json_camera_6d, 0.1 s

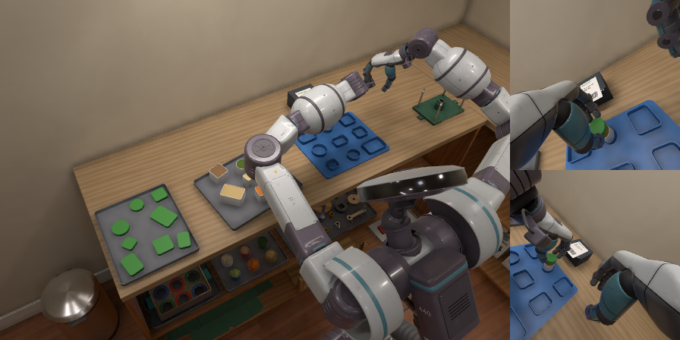R 485 -340 1675, 1 65 76, -76 -48 43, 42, tips 21 26 153, 34 89 154, 9 89 154. L 298 -228 1709, 2 65 76, 55 63 -55, 34, tips 21 -28 153, 34 -83 154, 9 -82 154. Base. Camera 1248, -1 -65 -76
{"right": {"position": [0.485, -0.340, 1.675], "rotation": [-0.646, 0.585, -0.491, -0.763, -0.484, 0.428], "gripper": 0.042, "thumb": [0.021, 0.026, 0.153], "index": [0.034, 0.089, 0.154], "middle": [0.009, 0.089, 0.154]}, "left": {"position": [0.298, -0.228, 1.709], "rotation": [0.832, -0.430, 0.350, 0.554, 0.625, -0.549], "gripper": 0.034, "thumb": [0.021, -0.028, 0.153], "index": [0.034, -0.083, 0.154], "middle": [0.009, -0.082, 0.154]}, "base": [0.000, 0.000, 0.000]}

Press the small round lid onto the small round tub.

{"right": {"position": [0.485, -0.340, 1.675], "rotation": [-0.646, 0.585, -0.490, -0.763, -0.484, 0.428], "gripper": 0.043, "thumb": [0.022, 0.026, 0.153], "index": [0.034, 0.089, 0.154], "middle": [0.009, 0.089, 0.154]}, "left": {"position": [0.298, -0.228, 1.708], "rotation": [0.832, -0.431, 0.349, 0.554, 0.626, -0.549], "gripper": 0.019, "thumb": [0.022, -0.035, 0.152], "index": [0.033, -0.078, 0.153], "middle": [0.009, -0.080, 0.153]}, "base": [0.000, 0.000, 0.000]}
